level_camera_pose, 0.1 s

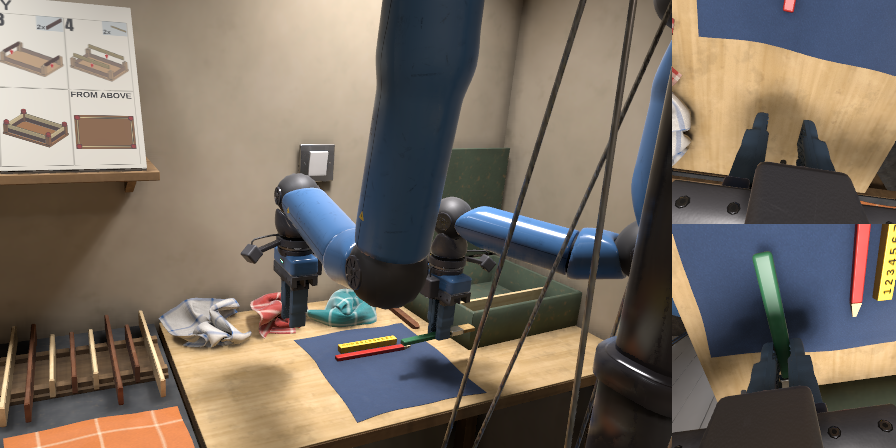R 223 469 993, 0 100 1, -49 -1 87, 13. L -53 433 949, 0 100 0, 42 0 -91, 30. Base. Camera 549, 1 26 97, 100 -5 0
R556617498500600501451499587013 L487608487500600500542500409030 B500500500

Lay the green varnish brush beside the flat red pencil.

R545619502499600500454499589000 L486608487500600500542500409030
